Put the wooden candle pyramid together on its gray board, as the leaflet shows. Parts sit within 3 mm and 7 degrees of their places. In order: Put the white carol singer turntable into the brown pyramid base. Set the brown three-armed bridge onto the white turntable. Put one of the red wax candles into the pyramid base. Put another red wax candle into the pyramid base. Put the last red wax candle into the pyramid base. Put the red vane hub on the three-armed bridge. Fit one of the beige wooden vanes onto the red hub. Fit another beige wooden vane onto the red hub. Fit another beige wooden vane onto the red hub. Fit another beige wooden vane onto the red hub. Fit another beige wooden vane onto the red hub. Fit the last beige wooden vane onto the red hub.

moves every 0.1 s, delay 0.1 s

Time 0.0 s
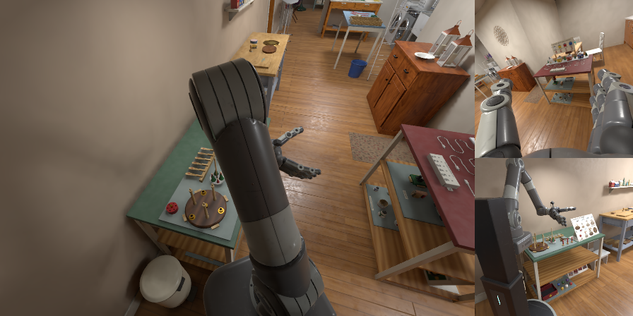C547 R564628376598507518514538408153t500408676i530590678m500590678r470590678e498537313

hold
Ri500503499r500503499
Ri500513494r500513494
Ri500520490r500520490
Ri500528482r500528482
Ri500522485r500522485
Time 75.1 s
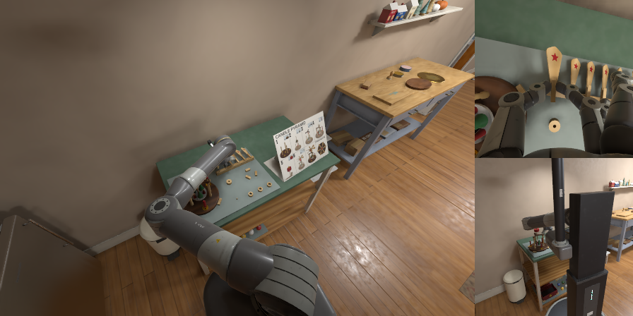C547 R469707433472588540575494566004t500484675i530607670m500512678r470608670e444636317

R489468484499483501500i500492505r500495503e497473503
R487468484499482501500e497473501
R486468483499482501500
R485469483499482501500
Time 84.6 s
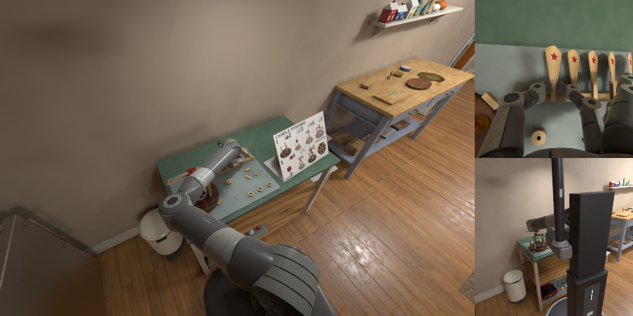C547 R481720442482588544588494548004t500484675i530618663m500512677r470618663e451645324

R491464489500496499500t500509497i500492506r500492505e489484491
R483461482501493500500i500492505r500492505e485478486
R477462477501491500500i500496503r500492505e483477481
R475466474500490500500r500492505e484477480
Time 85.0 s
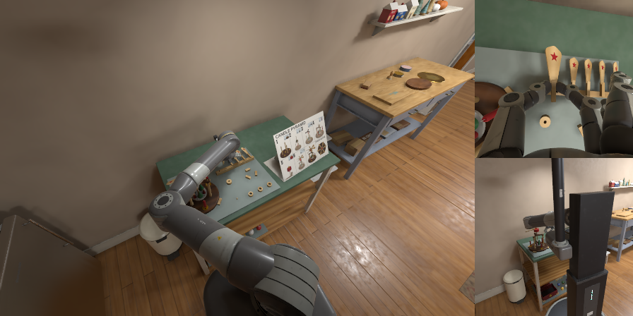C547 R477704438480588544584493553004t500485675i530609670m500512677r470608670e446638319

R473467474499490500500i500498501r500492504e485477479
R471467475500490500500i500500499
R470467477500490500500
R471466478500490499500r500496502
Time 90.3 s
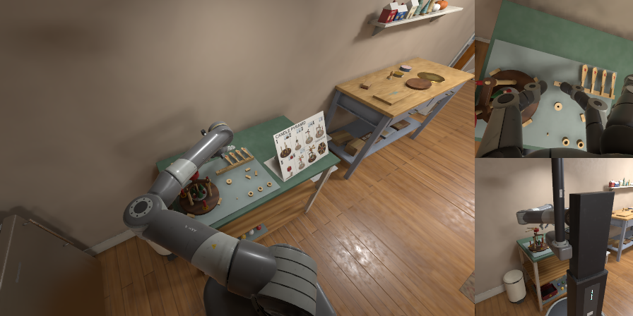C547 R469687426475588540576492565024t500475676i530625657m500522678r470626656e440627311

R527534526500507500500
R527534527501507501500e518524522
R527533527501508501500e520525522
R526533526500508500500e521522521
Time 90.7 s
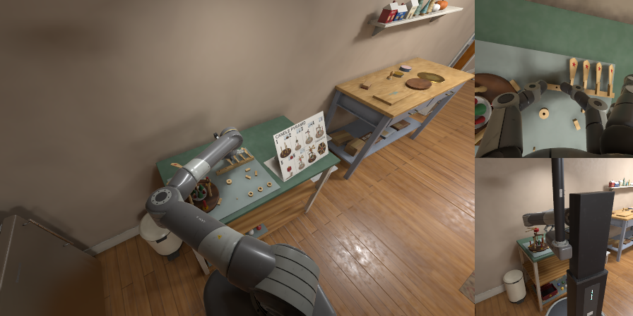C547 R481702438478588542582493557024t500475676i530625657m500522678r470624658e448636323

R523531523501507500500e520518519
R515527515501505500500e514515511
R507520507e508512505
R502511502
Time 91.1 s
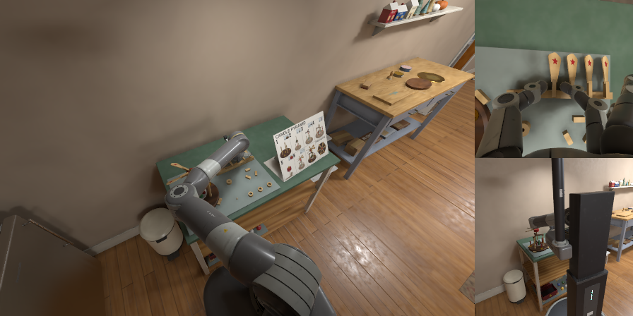C547 R491717448482588543587494548024t500475676i530625657m500522678r470624658e457644331

R500503500
hold
hold
R500506500t500504500m500496500
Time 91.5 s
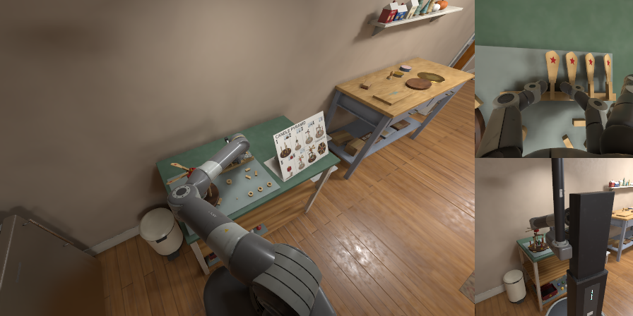C547 R491719448482588544587493548024t500475676i530625657m500522678r470624658e457645331

R500511500t500505500m500495500
R500512500500500501500m500495500
R500510499t500505500m500495500
Rt500505500m500495500
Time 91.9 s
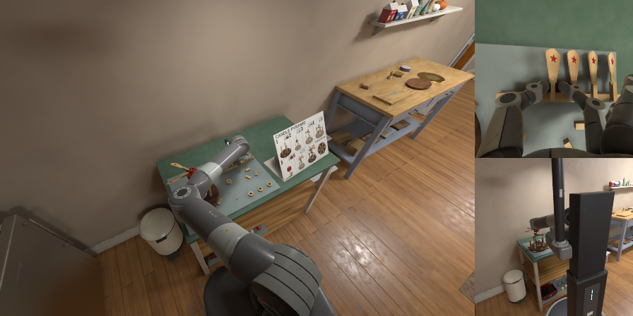C547 R491722448482588544587494548016t500479676i530625657m500518678r470624658e458646331

R499501500t500505500m500495500
Rt500505500m500495500
R500500500t500505500m500495500
Rt500502499m500496498
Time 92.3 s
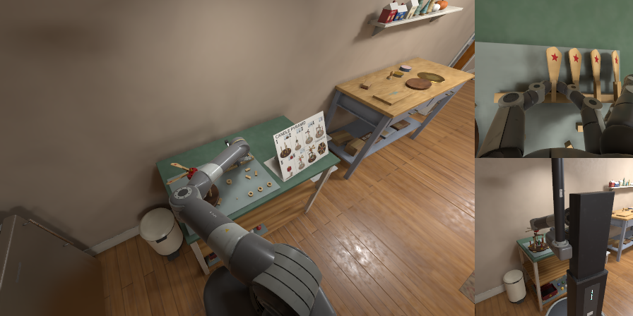C547 R491724448482588544587494548007t500484676i530625657m500514678r470624658e458647331

R500498500t500505498i500495504m500491496r500498502
R500491500t500508496i500493506m500486493r500493506e499500499
R499483500t500509496i500493506r500490508
R496477495500502500500t500510496i500492506m500485494r500491507
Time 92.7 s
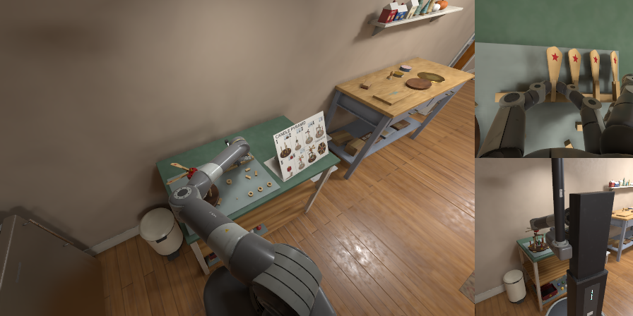C547 R491722448482588544587494548005t500485676i530621660m500512678r470622659e458647331

R492473489501503500500i500492506r500492506
R485469481501504499500i500492506r500492505e478487477
R480465476500506499500i500492505r500492505e475486471
R478464473500507499500i500492505r500493505e474485466
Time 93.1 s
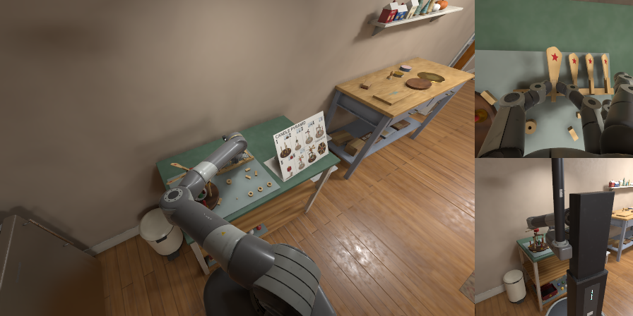C547 R487710443484587546589493544004t500485675i530612667m500512678r470611668e451641325

R478465473500507499500i500492505r500492504e476485465
R478465473500508499500i500492505r500495503e479486465
R477465473500509499500i500493504r500499500e481485464
R475466473501510499500i500496502r500497501e483487462
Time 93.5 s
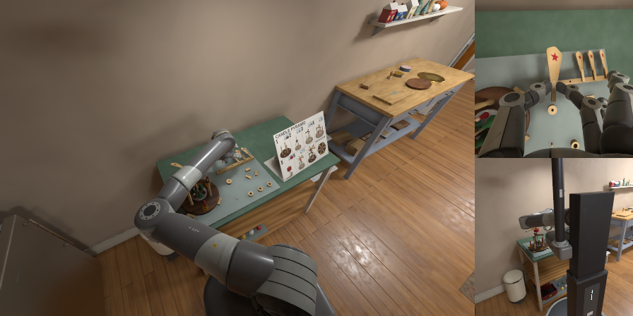C547 R476692430491587549594492532004t500485675i530602674m500512678r470601674e438633305

R473468472501510499500e485492459
R472471471500510498500i500498500r500496502e488496460
R470473470500510498500r500496502e490496459
R469474470501510499500i500497501r500496502e493499461
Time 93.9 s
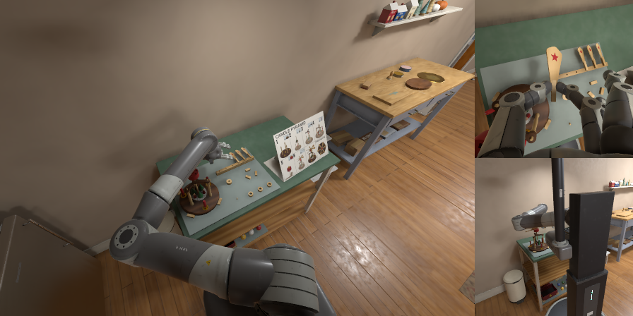C547 R465678417500586551598490517004t500485675i530598675m500512678r470599675e432631287

R469475470501510499500
R471478471500509499500
R474482474500508499500
R481492481500506499500
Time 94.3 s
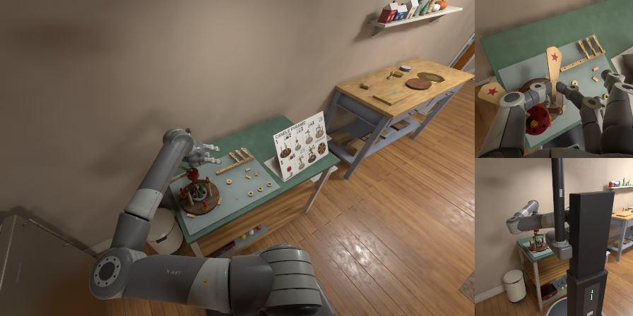C547 R453669405507585552599489504004t500485675i530596676m500512678r470595676e431630274

R488501489500503499500
R495504496
R499503499
R500502500
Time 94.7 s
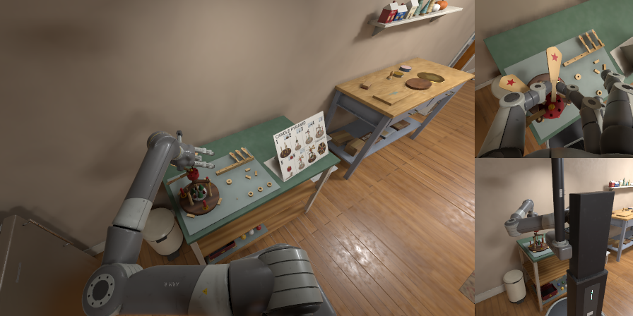C547 R447668399511585552599488498004t500485675i530595676m500512678r470595676e431632268

hold
hold
hold
R499500501500499499500
R498500502499499498500e500502502
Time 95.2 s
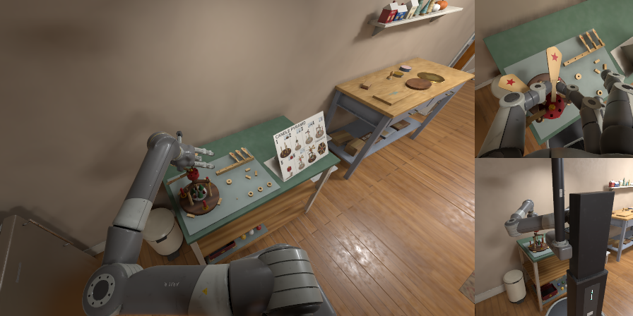C547 R447668399511585551599488498004t500485675i530595676m500512678r470595676e431632268

R499501502e500503502
R500502501e500503500
R500504499500499500500
R500505499
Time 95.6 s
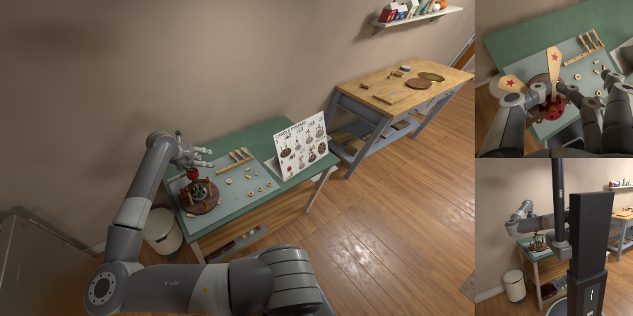C547 R447668400512585551599486499004t500485675i530595676m500512678r470595676e431632269

R500506499
R501507500
R501508500
R501508500
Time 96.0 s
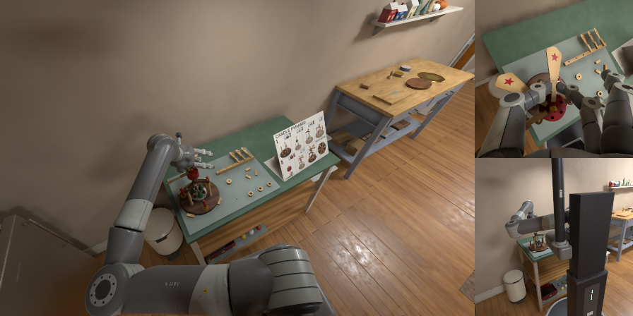C547 R447671400512585551599486500004t500485675i530595676m500512678r470595676e431634268

R499505500500496500500
R498501499500491500500
R497500498500487500500
R496499498500484500500e499493495
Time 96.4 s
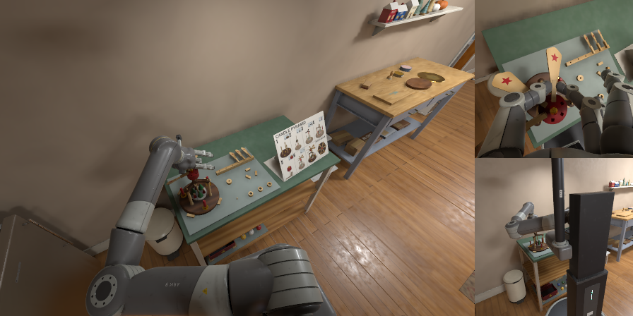C547 R446673399507585552599486509004t500485675i530595676m500512678r470595676e431633267

R496499498500483500500e499492497
R495500497500482500500e499489500
R495500497500482501500
R496499497500483501500
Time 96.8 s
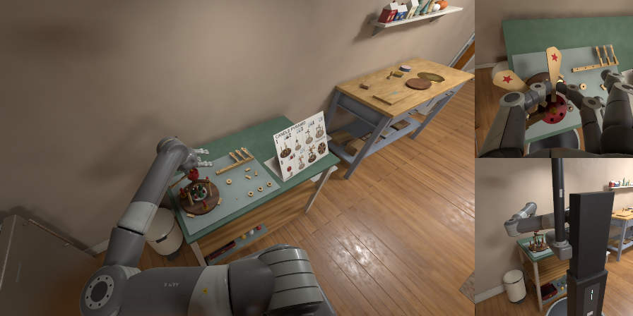C547 R444673399495585552594486532004t500485675i530595676m500512678r470595676e431631266

R497500497500482500500
R497500496500482500500
R497500496500483500500e499484506
R497500496500482500500e499484510
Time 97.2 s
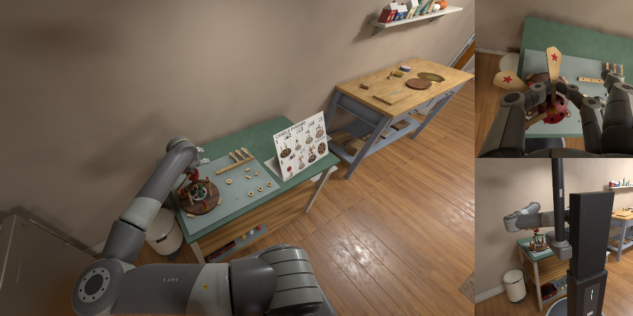C547 R442673397481585549581486557004t500485675i530595676m500512678r470595676e430623268

R497500495499482500500e500483512
R498500495499482500500e500482512
R499499496500482500500
R498500495500482501500
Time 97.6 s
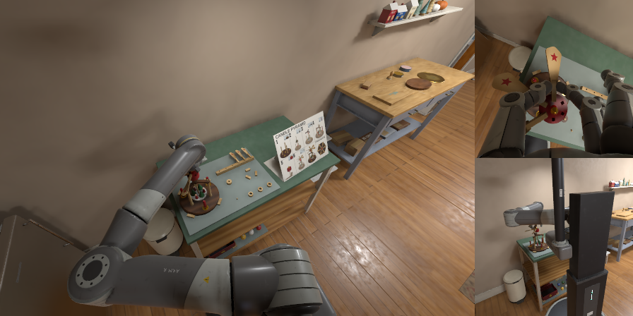C547 R440674395468585542562486577004t500485675i530595676m500512678r470595676e430617272

R498500495499483501500
R499500495499483500500
R500500495500482500500
R500499495500482500500
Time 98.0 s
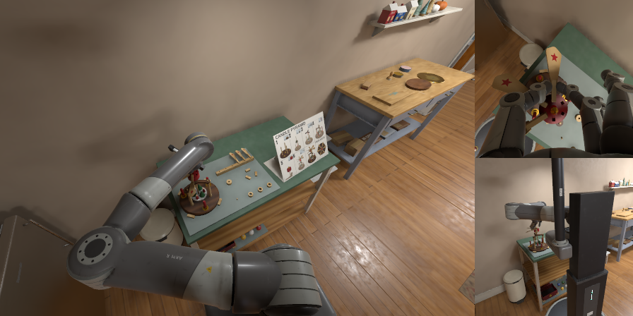C547 R439674392458585532540486591004t500485675i530595676m500512678r470595676e431607279

R501499495499482500500e507481520
R501500494499482500500
R501500495499482499500
R501500495499482499500
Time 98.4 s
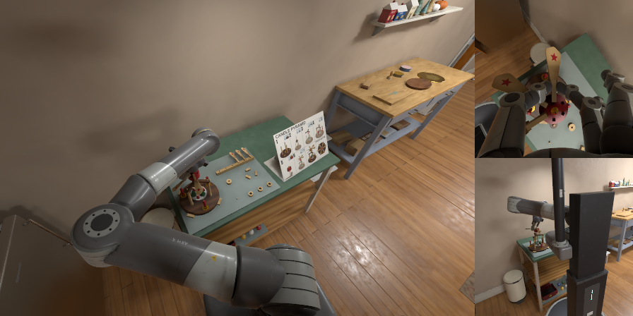C547 R439673390451585519513486598004t500485675i530595676m500512678r470595676e434597287

R502500495500482500500
R502500495500482501500
R502500495499482500500e511485520
R503500496499483500500e510488518
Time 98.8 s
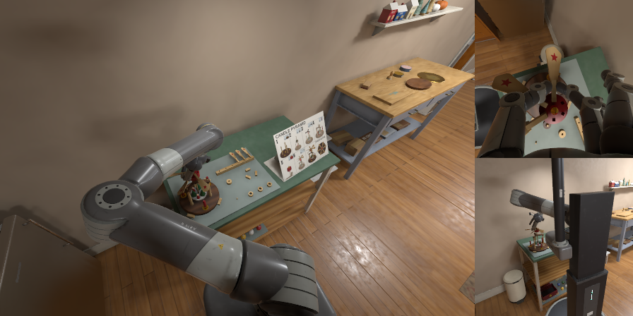C547 R440673387447585503482485597004t500485675i530595676m500512678r470595676e440587298

R503500496500483500500e511488518
R503501496500484500500
R503501497500487500500
R502501498499491500500
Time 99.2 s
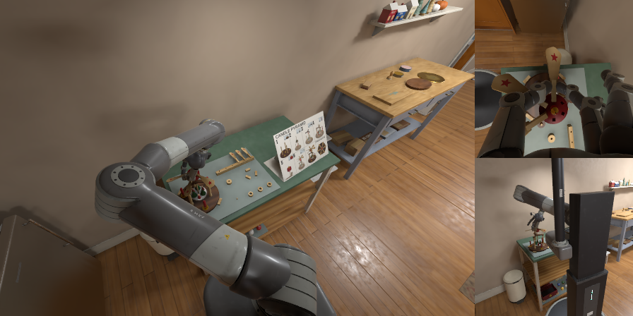C547 R441674385448585490458485589004t500485675i530595676m500512678r470595676e444582305

hold
R501500500500499499500
hold
R500501500
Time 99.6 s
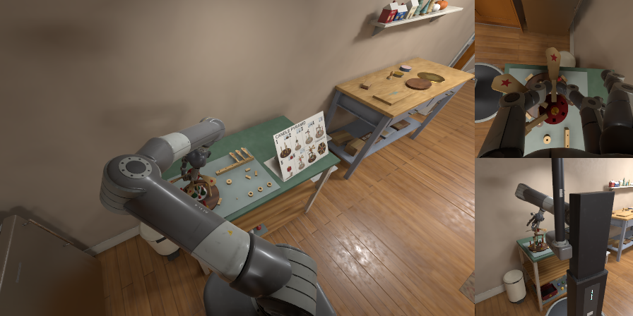C547 R441674384449585486453486587004t500485675i530595676m500512678r470595676e445581306

hold
hold
hold
Rt500504498m500492497
R500501500t500501500m500499500
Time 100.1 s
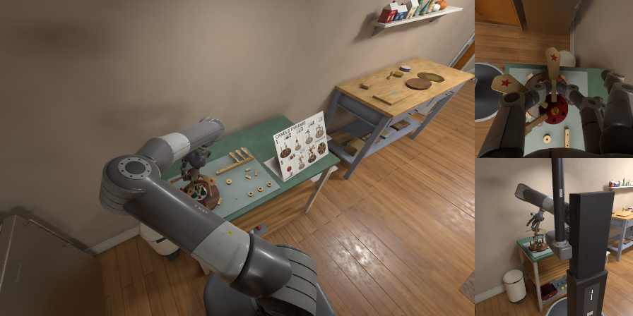C547 R441674384450585486453486587004t500485675i530595676m500512678r470595676e445582306

Rt500498500m500501500
Rt500497500m500503500
Rt500496500m500503500
R500498500t500491500i500508496m500508500r500508496
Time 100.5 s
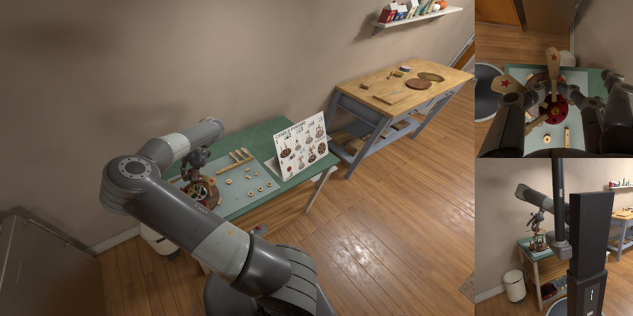C547 R441674384450585486453486587008t500483676i530595676m500515678r470595676e445582306

R500490500t500490500i500517491r500517491
R500482500t500494500i500517490r500517490
R501480501500503500500i500516489r500516490e502492494
R503482503499507500500i500514489r500511492e499496493
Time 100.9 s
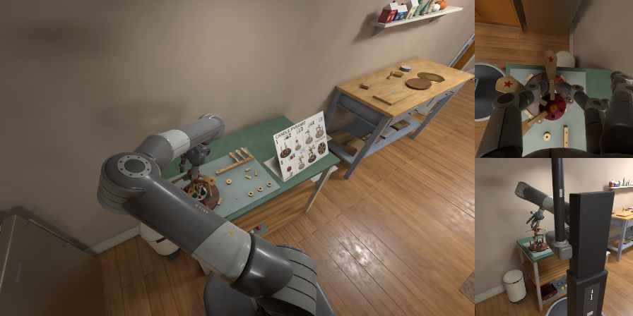C547 R441669384449585487453486587024t500475676i530611668m500522679r470610668e446579305

R508484509499511500500i500511491r500512491
R514486518499515500500i500508494r500508493
R521491526499517500500
R525496532499518500500r500504496e503512519
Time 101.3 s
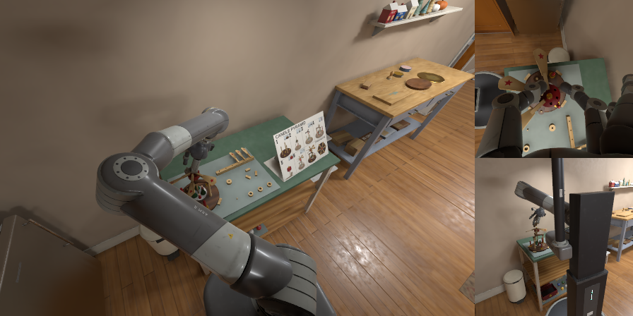C547 R446662390448585496471487595024t500475676i530624657m500522679r470621660e446578304

R527502536499518500500r500504496e503518523
R529507537499517500500e504521526
R530513536499517500500r500505496e504524525
R529517534500518500500e503527522
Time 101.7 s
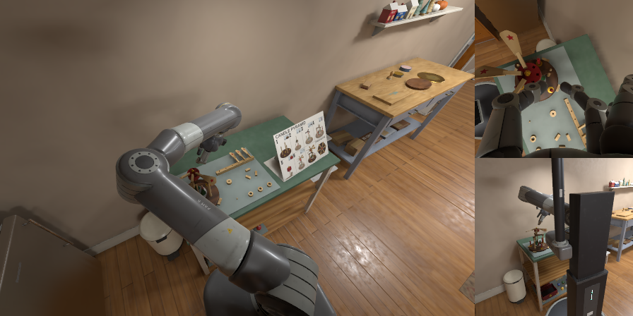C547 R458664406449585507497490599024t500475676i530625657m500522679r470621660e448585314

R527521532500518500500r500503497e502529519
R526524530500518500500e502532518
R526528528500518500500e502534516
R525530527500518499500e504535516
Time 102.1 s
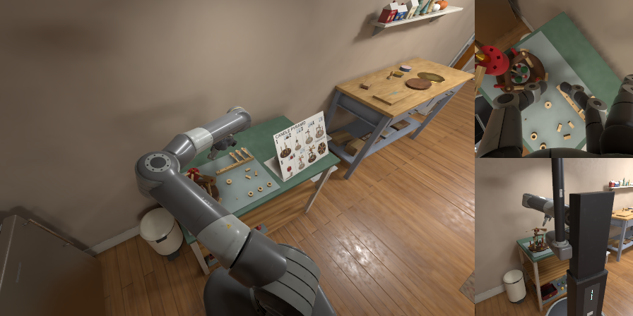C547 R470673421453586519524492597024t500475676i530625657m500522679r470625657e450597324

R524532527500518499500e503536512
R525533526500518500500e505537512
R525534526500518500500
R525535527500518499500
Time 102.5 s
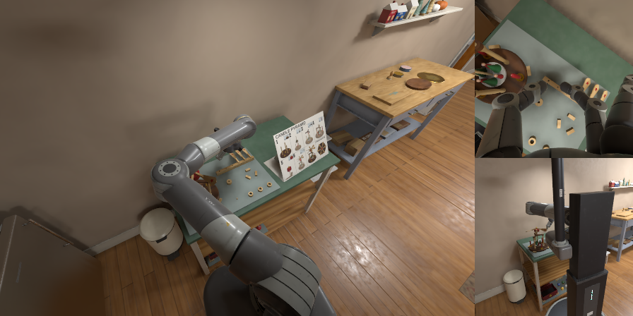C547 R482688433460587529549493587024t500475676i530625657m500522679r470625657e453613331

R524535527501518499500
R524535526501518499500e510533508
R524535525500518500500e512533508
R522533524500518500500
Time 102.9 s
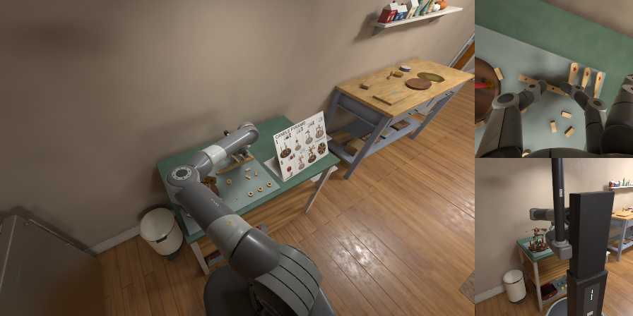C547 R494705446471588538573495568024t500475676i530625657m500522679r470625657e460630339

R518529521501518499500
R513525516501516499500
R507521508501511499500
R503516503501506499500
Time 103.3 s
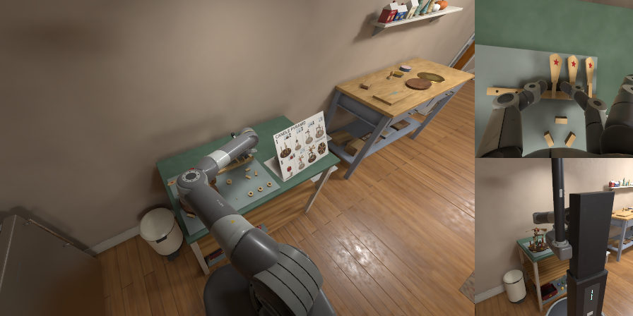C547 R500715454480588543586495551024t500475676i530625657m500522679r470625657e464636341

R500508500
R499502500500501500500
hold
hold
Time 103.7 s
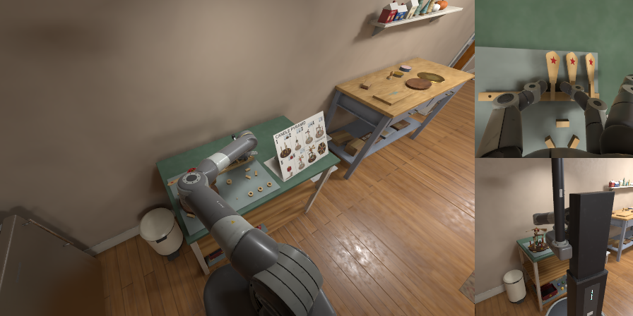C547 R501718454482588544588494548024t500475676i530625657m500522679r470625657e464638340

R500506499t500504500m500495499e500507498
R500511499m500494499
R500513500t500504500
R501510500501500499500t500504500m500495500
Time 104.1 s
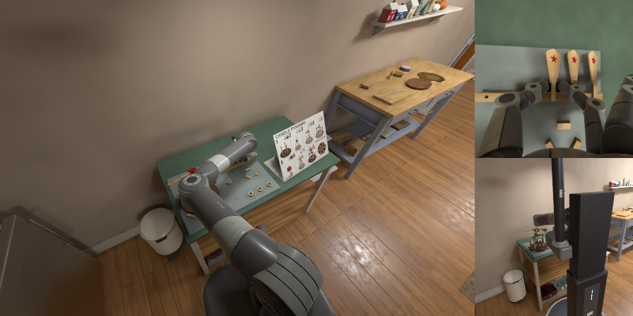C547 R501721454482588544588494548017t500478676i530625657m500518678r470625657e464640340

R501506499t500504500m500496500
R500502499500500500500t500504500m500496500
R500500500t500504500m500495500
Rt500504500
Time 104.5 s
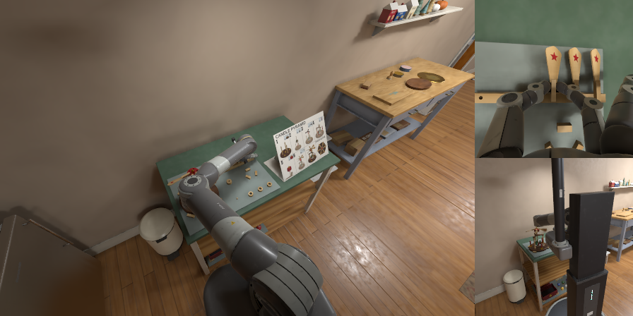C547 R501724454483588544588493548009t500482676i530625657m500514678r470625657e464642340

Rt500504500m500499500
R500498500t500502499m500496498r500499501
R500490500t500505497i500496503m500490495r500493506
R499481499t500508496i500492507m500485493
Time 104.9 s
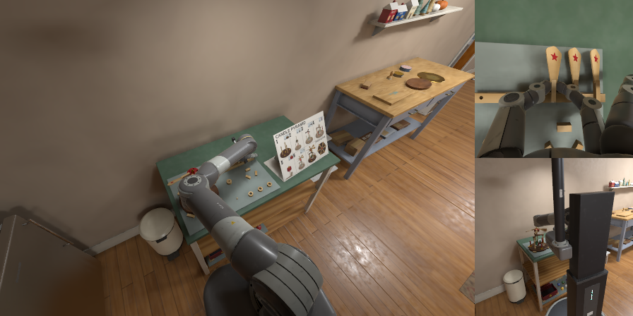C547 R501723453483588544588493548006t500484676i530625657m500513678r470624657e464642340

R492476494500498500500i500492507r500493506e491489495
R485474487501496500500i500492506r500492506e485489489
R477470481501495500500i500492506r500492506e478484482
R472468475500495500500i500493505r500492506e475482477
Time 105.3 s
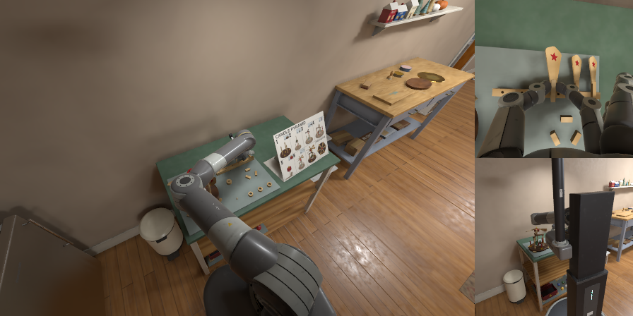C547 R495710448480587545585493552004t500484675i530613666m500511677r470614666e457635334

R469467473500495500500i500492505r500492505e474481473
R468468473500495500500i500493505r500492505e475480471
R467469473500495500500i500494504r500493504e478479472
R467469472500495500500i500495503r500492504e479477470
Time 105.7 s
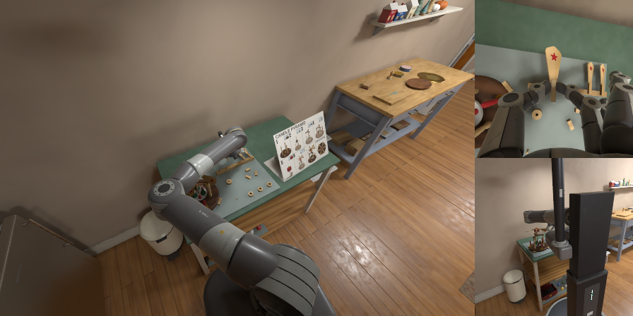C547 R482698438477587544582492557004t500484675i530607671m500511677r470606671e448629325

R467470472500495500500i500500499e482479471
R467470473500494500500i500501499m500487495r500494503e484480471
R466470473500492500500t500508497i500499501r500495502
R466472472500489500500i500495503r500495502e489478473
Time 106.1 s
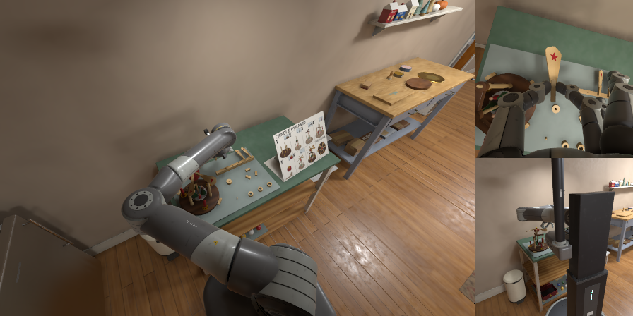C547 R468684425474586544577491564004t500484675i530605672m500511677r470598675e439620310

R466474470501487500500i500496502e491479473
R467476468502485500500i500501499e492478471
R469478465501486501500i500500499e493478469
R472479462501488501500i500498501
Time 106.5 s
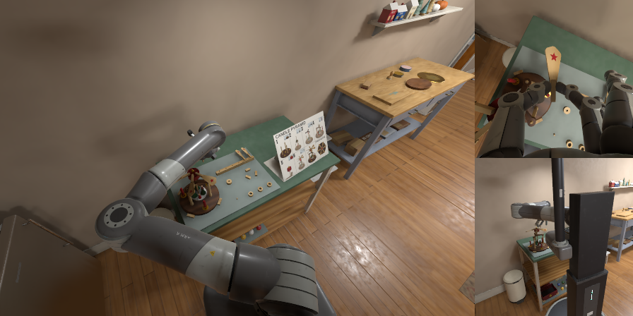C547 R453673411465585540563489577004t500484675i530602673m500511677r470595676e435610297

R474482462501490500500
R477487465500492500500i500495502
R484496476500493500500
R492505488500495500500
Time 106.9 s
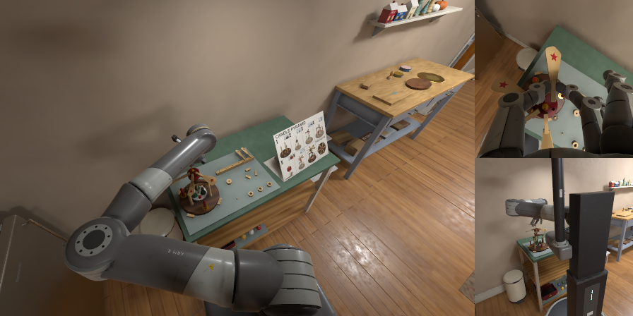C547 R442666396459584536552488585004t500484675i530597675m500511677r470594676e432602281

R497507496i500498501e499504498
R499504498499499500500e499505500
R500501499e500500501
hold
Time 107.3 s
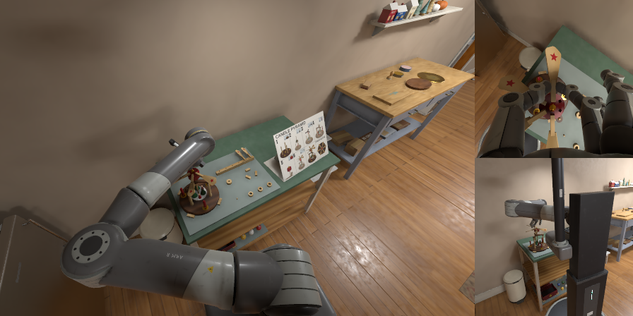C547 R440668393458584535549488587004t500484675i530595676m500511677r470594676e432603278

hold
hold
R500501500501499500500
R499502500502498500500
R499502500
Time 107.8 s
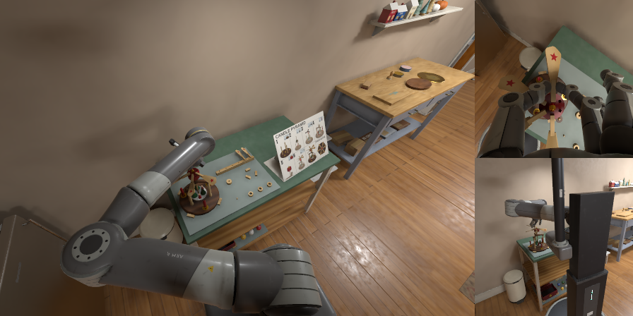C547 R440668394458584535548488587004t500484675i530594677m500511677r470594676e432603278

R500503500
R501504500
R501505500
R501506500
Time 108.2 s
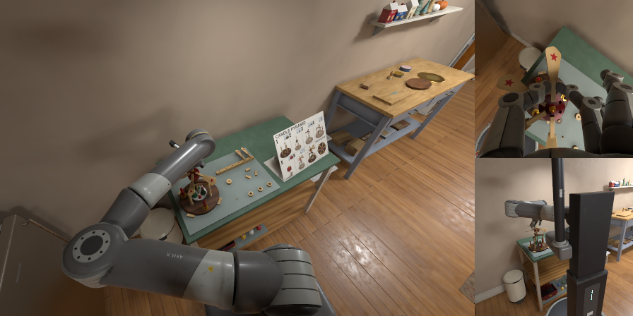C547 R440669393458583535547487587004t500484675i530594677m500511677r470594676e432604278

R501507501
R501508502500502500500
R501508502500503500500
R500505501
